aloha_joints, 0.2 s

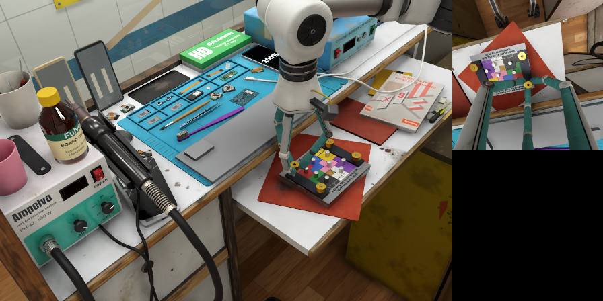R joints 120 24 -82 91 -85 100 -158, 609 6 765, 0 0 -100, 69 73 0, 13, tips 0 -12 199, 12 6 199, -11 7 200. Torso joints 77. Base. Camera 235 498 1339, 57 -49 -65, -70 -71 -8
[2.099, 0.417, -1.436, 1.597, -1.484, 1.745, -2.762, 0.07, 0.000, -0.012, 0.199, 0.012, 0.006, 0.199, -0.011, 0.007, 0.200, 0.077, 0.000, 0.000, 0.000]

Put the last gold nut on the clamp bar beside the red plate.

[2.085, 0.419, -1.436, 1.602, -1.496, 1.740, -2.891, 0.00, 0.000, -0.005, 0.197, 0.001, 0.001, 0.195, 0.000, 0.002, 0.196, 0.077, 0.000, 0.000, 0.000]
